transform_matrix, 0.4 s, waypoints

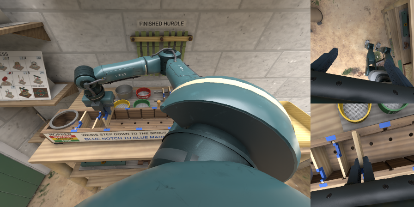R 458 -273 158, 10 -17 -98, -84 -54 1, 7. L 347 316 466, 0 0 -100, 0 -100 0, 110. Base. Head -59 42. Camera 72 -72 545, 38 -64 -67, -86 -51 0
right matrix: 0.532 -0.841 0.100 0.458 -0.823 -0.541 -0.173 -0.273 0.200 0.009 -0.980 0.158; gripper: 0.007
left matrix: 1.000 0.002 0.001 0.347 0.002 -1.000 0.001 0.316 0.001 -0.001 -1.000 0.466; gripper: 0.110
base: 0.000 0.000 0.000
head: -1.031 0.733

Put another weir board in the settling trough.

right matrix: 0.545 -0.832 0.104 0.456 -0.814 -0.555 -0.174 -0.273 0.202 0.010 -0.979 0.110; gripper: 0.000
left matrix: 1.000 0.002 0.001 0.348 0.002 -1.000 0.001 0.316 0.001 -0.001 -1.000 0.467
